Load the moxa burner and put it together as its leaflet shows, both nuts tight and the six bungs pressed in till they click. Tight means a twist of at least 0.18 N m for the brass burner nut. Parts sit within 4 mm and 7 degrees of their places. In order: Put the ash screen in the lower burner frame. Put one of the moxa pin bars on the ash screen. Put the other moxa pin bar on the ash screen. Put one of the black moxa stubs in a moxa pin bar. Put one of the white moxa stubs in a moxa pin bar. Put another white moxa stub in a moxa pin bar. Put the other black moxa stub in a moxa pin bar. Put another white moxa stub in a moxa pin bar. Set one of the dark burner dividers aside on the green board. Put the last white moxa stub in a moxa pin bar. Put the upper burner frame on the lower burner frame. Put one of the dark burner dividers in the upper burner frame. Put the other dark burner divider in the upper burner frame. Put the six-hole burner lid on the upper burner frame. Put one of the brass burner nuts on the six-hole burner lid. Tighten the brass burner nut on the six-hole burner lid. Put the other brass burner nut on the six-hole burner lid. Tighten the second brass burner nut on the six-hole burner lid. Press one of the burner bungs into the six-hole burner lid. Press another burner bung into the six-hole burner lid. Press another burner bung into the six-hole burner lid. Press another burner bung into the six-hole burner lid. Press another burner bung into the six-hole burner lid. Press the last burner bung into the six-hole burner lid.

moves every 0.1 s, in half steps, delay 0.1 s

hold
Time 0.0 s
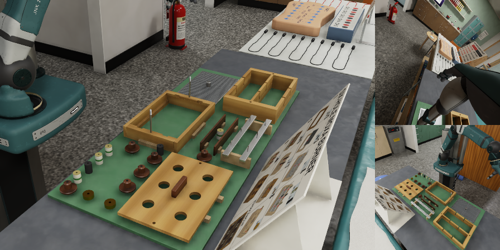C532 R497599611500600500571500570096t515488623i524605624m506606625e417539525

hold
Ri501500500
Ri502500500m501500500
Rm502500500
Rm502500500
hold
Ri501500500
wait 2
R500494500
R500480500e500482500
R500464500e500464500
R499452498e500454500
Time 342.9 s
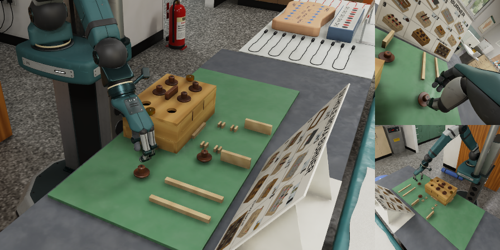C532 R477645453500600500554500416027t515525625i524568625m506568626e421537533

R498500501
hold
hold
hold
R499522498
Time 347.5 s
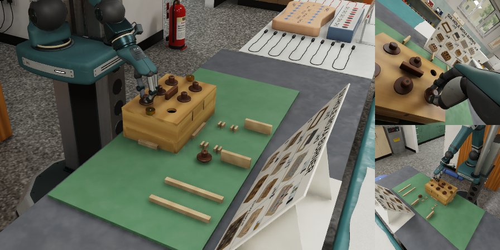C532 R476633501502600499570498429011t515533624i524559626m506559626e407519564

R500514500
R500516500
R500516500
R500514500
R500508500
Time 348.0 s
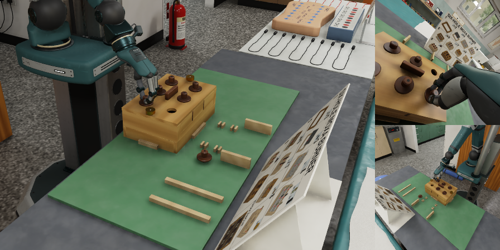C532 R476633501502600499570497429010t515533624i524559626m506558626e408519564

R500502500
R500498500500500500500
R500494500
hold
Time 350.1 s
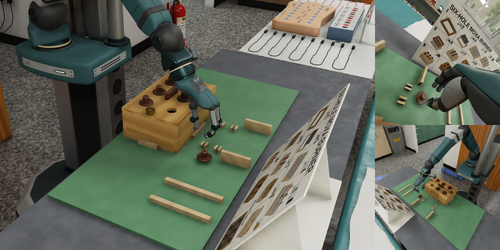C532 R515640471500600501573501432027t515526625i524568626m506568626e435540539

R501532498
R500512500500500500500
hold
hold
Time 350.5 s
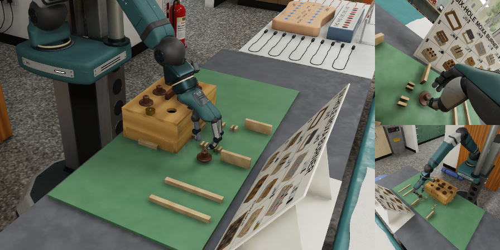C532 R516646470500600501573500432027t515526625i524568626m506568626e438544536

R498522499498498501500
R498542499
R499542498
R499528498
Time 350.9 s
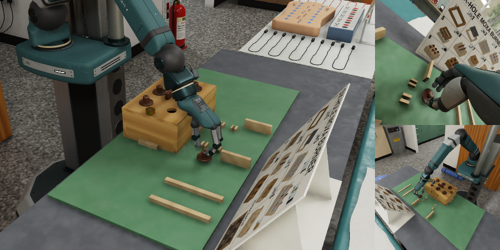C532 R515652470500600500574500432027t515526625i524568626m506568626e439547535

R498514501
hold
R500500500
Rt500507500i500494500m500494500
hold
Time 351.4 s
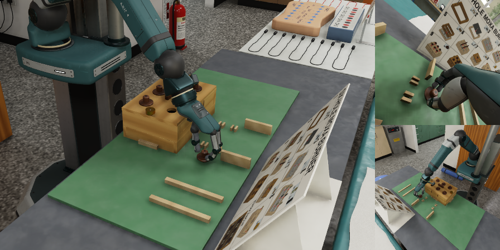C532 R515655470500600500574500432027t515526625i524568626m506567626e440548534

Ri500494500m500493500
Rt500506499i500494499m500493499
Rt500506499i500494499m500493499
Rt500501500i500496500m500499500
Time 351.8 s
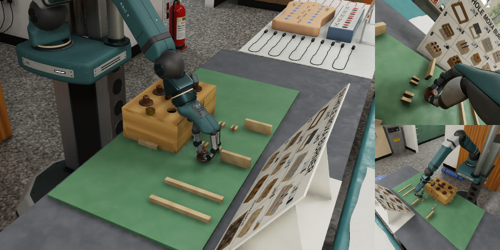C532 R515655470500600500574500432012t515533625i524561625m506559626e440548534

Rt501505499i499499500m500498499
Rt501509497i499497499m500497498
R500496500t501510497
R499478502t501510497i499495498m500495498
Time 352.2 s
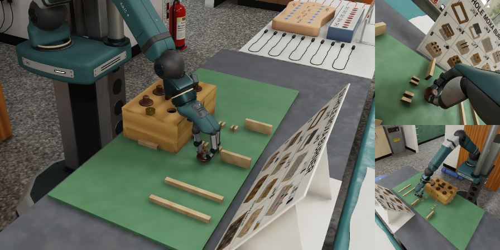C532 R515655470500600500574500432011t515534625i524560626m507559626e440548534

R499454502i499494498
R493430506
R489416511
R477412523
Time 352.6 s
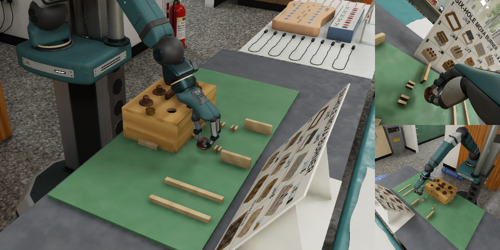C532 R515643471500600500574500432010t515534624i524560626m507558626e438544537

R466420536
R453444550
R442468561
R436488564
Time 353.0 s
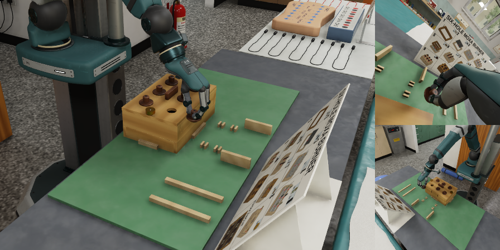C532 R506629479500600499574499432010t515534624i524560626m507558626e428532546

R438498564
R452506552
R466508536502500501500
R482506519
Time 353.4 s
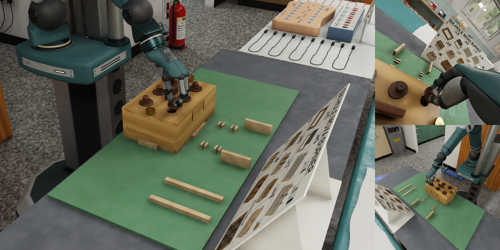C532 R494629491501600500574499433010t515534624i524560626m507558626e418524555

hold
hold
hold
hold
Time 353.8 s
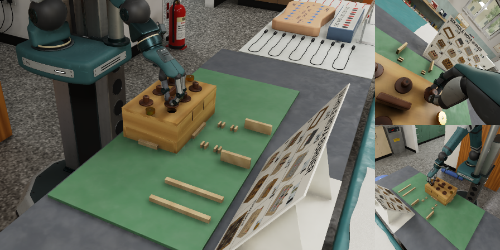C532 R493629493500600500574500433010t515534624i524560626m507558626e417523557

R499506498498498499500
R499512496495498497500
R499516496
R499518498
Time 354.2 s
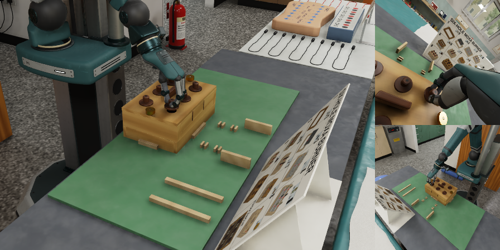C532 R493631492501600498574498433010t515534624i524560626m507558626e417524556

R500518500
R500516500
R498514501
R500516500
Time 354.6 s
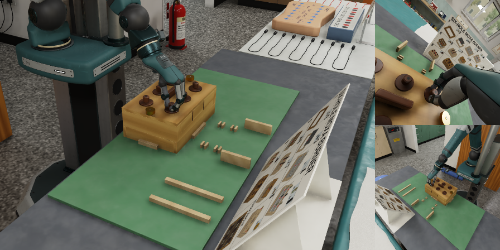C532 R493633492502600498574498433010t515534624i524559625m507558625e419524555

R500516500
hold
R500510500
R500502500
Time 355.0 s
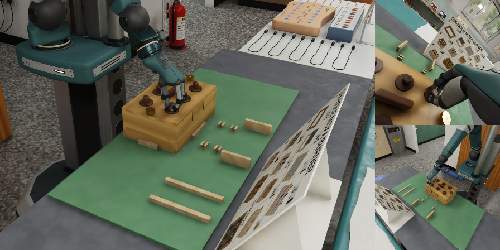C532 R493633492501600498574498433010t515534624i524559625m507558625e419525555

R500498500
R500496500
R500494500
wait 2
R500494500t500507498i499497499m499496498
R500488500t500503500i500499500m500499500
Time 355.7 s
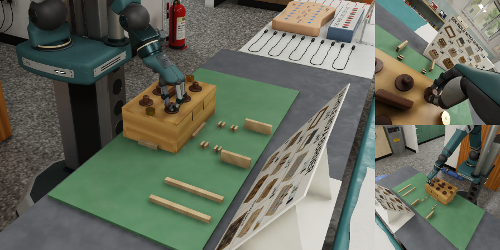C532 R493633492501600498574498433011t515533624i524560625m507558626e418524555

R498470501t500499500i500501500m500501500
R495450503
R480436511500502500500t500496500i500504500m500506500
R463430518502504501500t500484500i500516500m500518500
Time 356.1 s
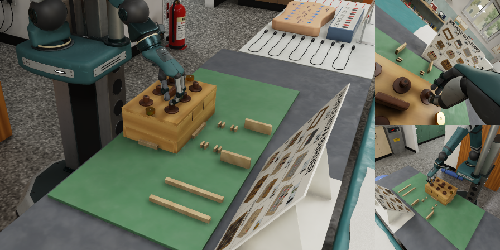C532 R493627492501600498574498433011t515533625i524560625m507558626e416523558

R447432526502504501500t500480500i500521500m500518500
R439440529502504501500m500517500
R447454525502504501500
R461468519503504503500
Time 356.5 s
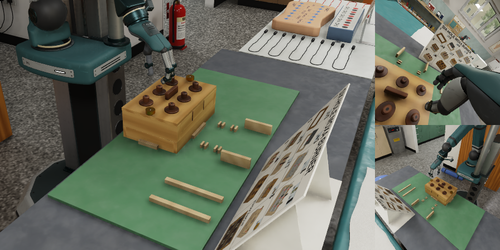C532 R483613497501600499572498431048t515515625i524579626m507577626e403518569

R480484510
R492496502
hold
hold
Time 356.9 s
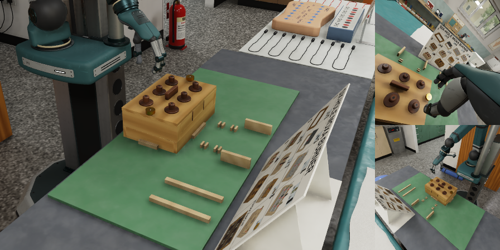C532 R478608500500600500571500430055t515512625i524582625m507581626e398517573

hold
hold
hold
hold
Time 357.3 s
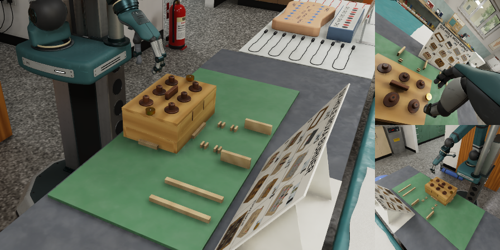C532 R478608500500600500571500430055t515512625i524582625m507581626e398517573

hold
hold
hold
hold
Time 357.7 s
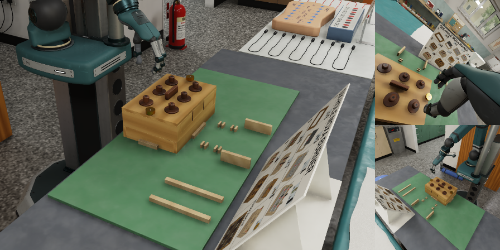C532 R478608500500600500571500430055t515512625i524582625m507581626e398517573

done
